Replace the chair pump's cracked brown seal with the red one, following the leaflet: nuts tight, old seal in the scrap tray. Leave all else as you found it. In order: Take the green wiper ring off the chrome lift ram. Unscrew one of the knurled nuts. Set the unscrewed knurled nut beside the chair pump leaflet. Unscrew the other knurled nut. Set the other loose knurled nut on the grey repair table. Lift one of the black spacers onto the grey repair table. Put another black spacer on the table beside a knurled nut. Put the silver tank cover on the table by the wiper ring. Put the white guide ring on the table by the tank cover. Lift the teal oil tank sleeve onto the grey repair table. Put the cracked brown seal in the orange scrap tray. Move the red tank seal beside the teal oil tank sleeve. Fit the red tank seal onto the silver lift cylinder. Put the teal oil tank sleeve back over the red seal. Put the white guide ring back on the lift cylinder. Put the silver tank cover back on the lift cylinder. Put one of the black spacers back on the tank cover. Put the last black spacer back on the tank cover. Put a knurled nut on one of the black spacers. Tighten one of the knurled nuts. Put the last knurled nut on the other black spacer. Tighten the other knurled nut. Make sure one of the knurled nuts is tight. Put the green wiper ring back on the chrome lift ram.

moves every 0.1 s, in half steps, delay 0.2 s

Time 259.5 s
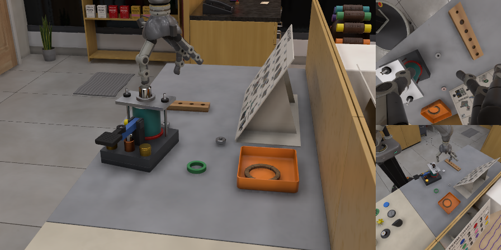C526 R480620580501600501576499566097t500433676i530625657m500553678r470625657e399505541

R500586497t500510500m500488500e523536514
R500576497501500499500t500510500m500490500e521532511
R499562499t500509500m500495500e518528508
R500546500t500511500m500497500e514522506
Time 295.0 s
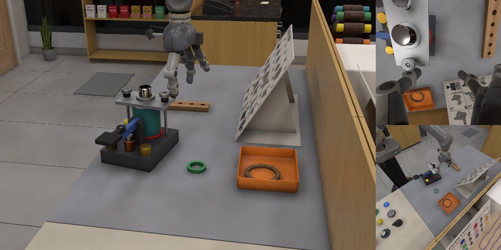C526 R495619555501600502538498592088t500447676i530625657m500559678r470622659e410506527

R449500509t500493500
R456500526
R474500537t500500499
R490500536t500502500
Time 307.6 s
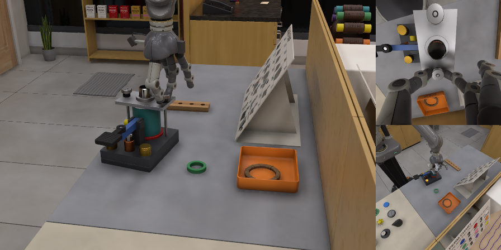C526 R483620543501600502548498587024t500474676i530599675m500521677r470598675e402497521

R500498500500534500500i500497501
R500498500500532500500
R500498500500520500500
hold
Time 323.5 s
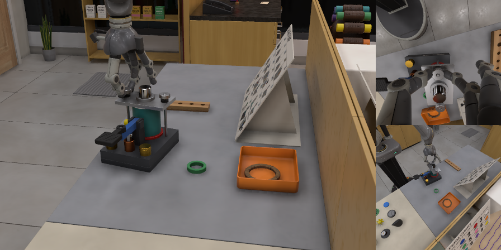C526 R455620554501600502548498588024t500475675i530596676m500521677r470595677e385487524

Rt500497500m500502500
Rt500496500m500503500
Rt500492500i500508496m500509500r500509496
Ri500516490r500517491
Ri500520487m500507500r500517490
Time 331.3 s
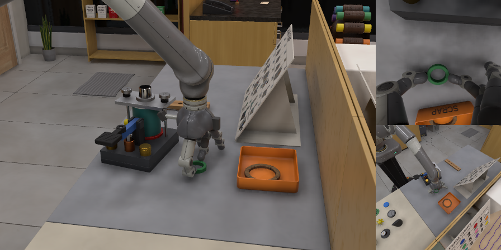C526 R505661513502600504538495592044t500465658i530610667m500531660r470613666e429527509

R500490500
R500488500t500503499i500498501m500495498r500498501
R500486500t500504499i500496503m500494498r500496502
R500482500i500495503m500493498r500495503
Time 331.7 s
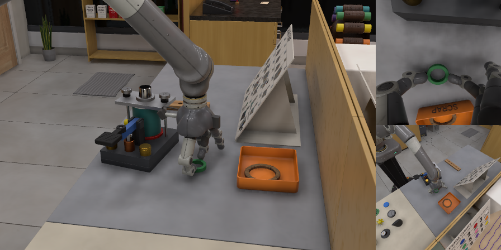C526 R505660513502600504538495592043t500465658i530611667m500531660r470611668e429526509

R500482500t500505498i500494504m500492497r500494503
R500486500i500493504r500494504
Rt500506498i500493504m500491497r500493504
Ri500494503r500494503
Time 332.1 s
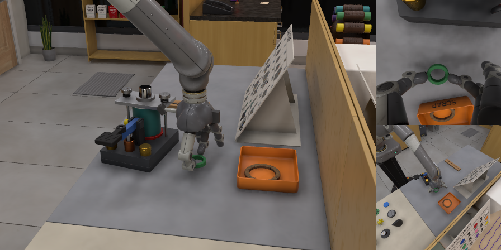C526 R505656513502600504538495592043t500465658i530605671m500531660r470604671e428524509

Ri500495502r500495502
Ri500496502r500496502
R499488501
R494470505
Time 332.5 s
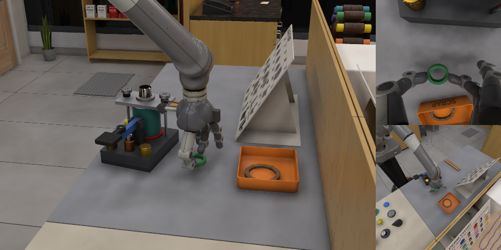C526 R505656513502600504538495592043t500465658i530597675m500531660r470597675e428523509

R488446514
R479428519e467450514
R476418524e460444515
R473416527e455446513
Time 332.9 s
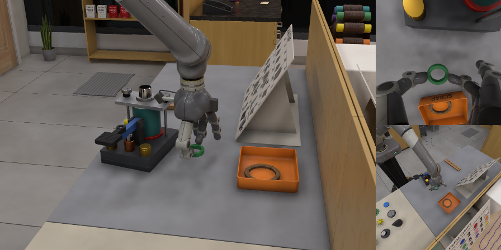C526 R503647515502600505538495592043t500465658i530596676m500531660r470596676e425518509

R472416525e454448512
R473416527e454450509
R470418532e453454507
R463422536e451456509
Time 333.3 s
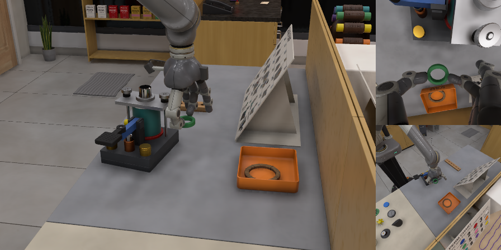C526 R497628521503600505538495592043t500465658i530596676m500531660r470595676e414506512

R457432544e450460513
R448448553e451464514
R440468559e452470516
R440484562e458476516
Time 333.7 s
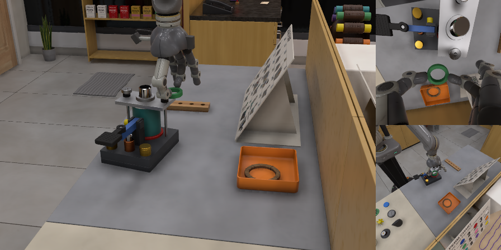C526 R488612530503600505538495592043t500465658i530596676m500531660r470595676e403495514

R443494557e465482515
R452498549e472486514
R463500539e478490512
R470502530501500501500
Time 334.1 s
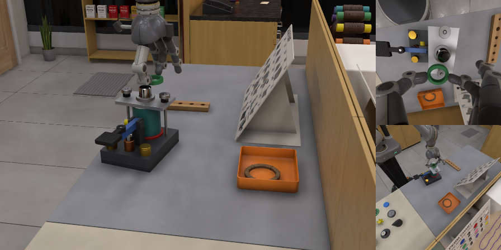C526 R476609542502600504538495592043t500465658i530596676m500531660r470595676e393489517

R481500517
R493498507
hold
hold
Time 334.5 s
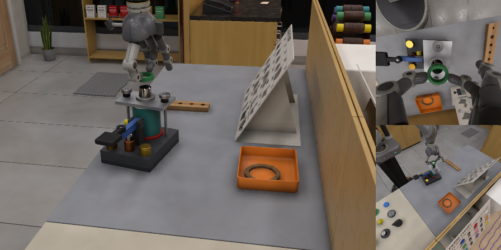C526 R469609549502600505538495592043t500465658i530596676m500531660r470595676e389487519

hold
R500500500
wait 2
R499522499
R499542499
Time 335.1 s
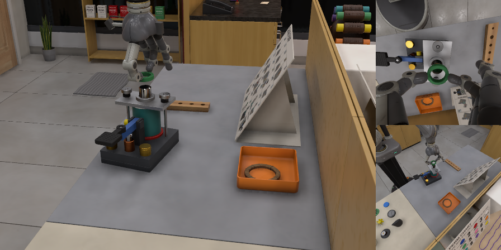C526 R469609549502600505538495592043t500465658i530596676m500531660r470595676e389487519

R501548499
R500544500
R497532500
R499520499
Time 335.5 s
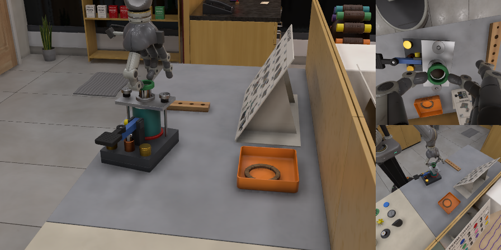C526 R470616548502600505538495592043t500465658i530596676m500531660r470595676e392490520

R500512500
R500506500
R500508500
hold
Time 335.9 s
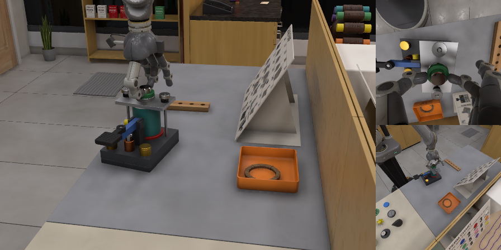C526 R469621548502600505538495592043t500465658i530596676m500531660r470595676e394491521

hold
Rt500503499i500499500m500495498
Rt500499500i500499500m500499500
Rt500498500i500501500m500501500
Rt500497501i500501500m500503500
hold
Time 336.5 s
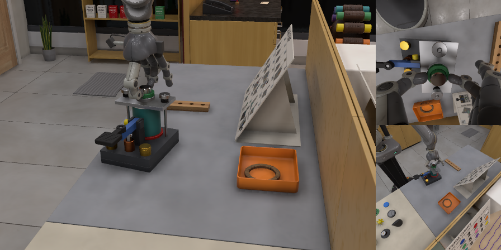C526 R469622548502600505538495592044t500464657i530595676m500531660r470595676e394491521

hold
R500494500m500501501
R500480500
R500466500i500507497r500507497
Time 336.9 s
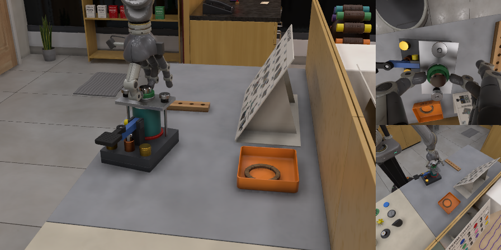C526 R469622548502600505538495592049t500462658i530596676m500534660r470595676e395491521

R500454500t500501500i500517490r500517491
R501454501i500517490r500517490
R501464501i500515490r500514490
R499480501i500513490r500511491
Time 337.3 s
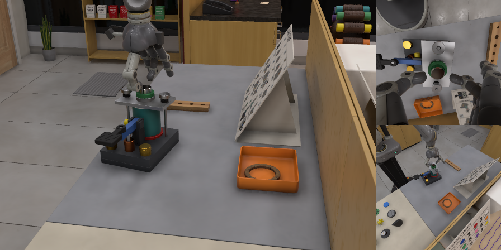C526 R469614548502600505538494592049t500462658i530607670m500535661r470607671e392489520

R500492500i500510492r500511491
R500498500
Ri500503497
hold
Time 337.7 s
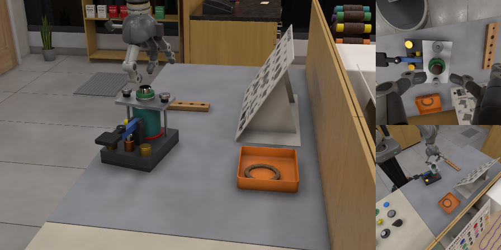C526 R469610549502600505538495592049t500463658i530623659m500535661r470621659e389487519

Ri500501499r500501499
Ri500504496
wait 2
R489480497t500497507m500509513
R478458490t500487517i500503498m500516517
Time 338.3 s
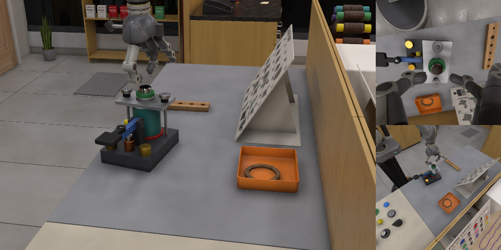C526 R469610549502600505538495592049t500463658i530622659m500535661r470624657e389487519

R467442487t500479516m500523514
R463436485t500474510m500524506
R467440487t500478503m500519501
R472448490t500486500
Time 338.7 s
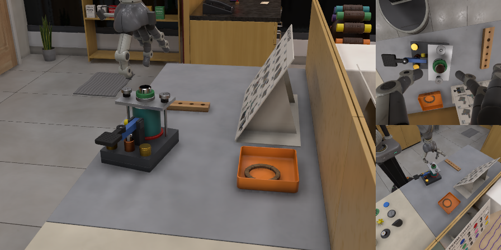C526 R465602547502600505538494592078t500451672i530623658m500552677r470624657e383483515

R479460492t500493499
R486474494
R493488495
R497496500
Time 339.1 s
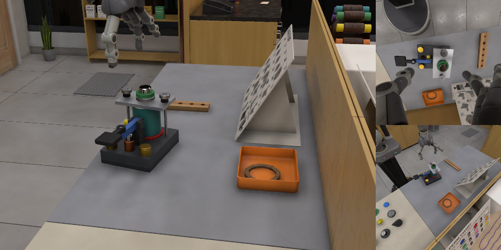C526 R458590544503600505538494592118t500429676i530625657m500570678r470624657e374478510

hold
hold
hold
hold
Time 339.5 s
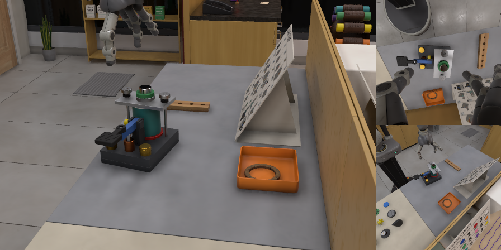C526 R458589544502600505538495592120t500428676i530625657m500570678r470624657e372478510

hold
hold
hold
hold
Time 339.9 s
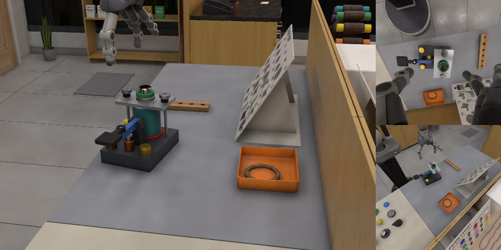C526 R458589544502600505538495592120t500428676i530625657m500570678r470624657e373478510

hold
hold
hold
hold
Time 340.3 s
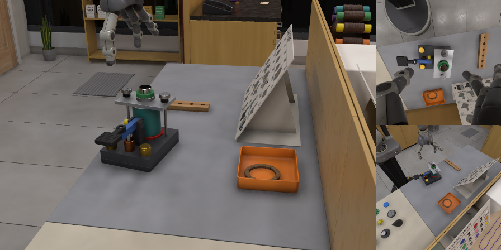C526 R458589544502600505538495592120t500428676i530625657m500570678r470624657e373478510

done
